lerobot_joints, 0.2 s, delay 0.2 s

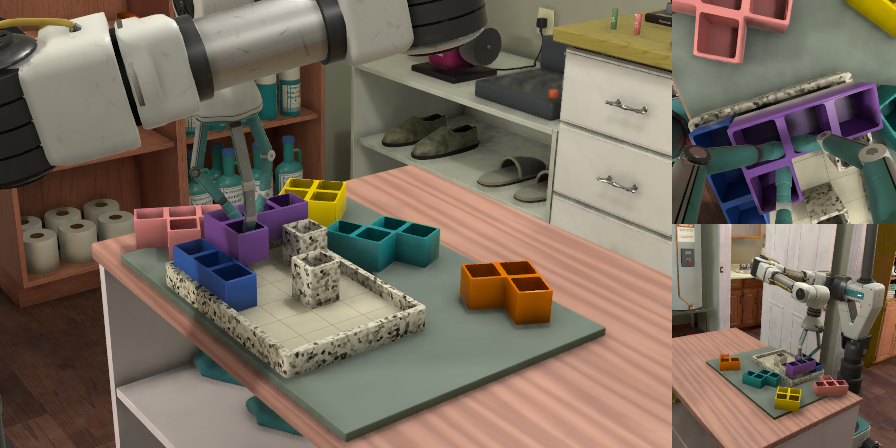R joints 108 20 -99 112 -87 83 -43, 407 38 94, 12 -3 -99, 71 -70 10, 7, tips 0 -4 198, 11 6 200, -11 6 199. Torso joints 293. Camera -177 -1044 605, 51 77 -39, 83 -55 0
{"j1.pos": 107.7, "j2.pos": 19.8, "j3.pos": -98.7, "j4.pos": 112.5, "j5.pos": -87.2, "j6.pos": 83.3, "j7.pos": -43.5, "grip.pos": 4, "thumb_x.pos": 0.0, "thumb_y.pos": -4.2, "thumb_z.pos": 198.0, "index_x.pos": 11.4, "index_y.pos": 5.6, "index_z.pos": 199.6, "middle_x.pos": -10.9, "middle_y.pos": 6.1, "middle_z.pos": 199.4, "t1.pos": 292.7}

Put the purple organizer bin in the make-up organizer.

{"j1.pos": 105.6, "j2.pos": 19.6, "j3.pos": -100.3, "j4.pos": 113.0, "j5.pos": -90.0, "j6.pos": 81.8, "j7.pos": -42.4, "grip.pos": 17, "thumb_x.pos": 0.0, "thumb_y.pos": 16.3, "thumb_z.pos": 189.3, "index_x.pos": -22.4, "index_y.pos": -10.6, "index_z.pos": 182.6, "middle_x.pos": 20.3, "middle_y.pos": -11.7, "middle_z.pos": 183.0, "t1.pos": 292.8}
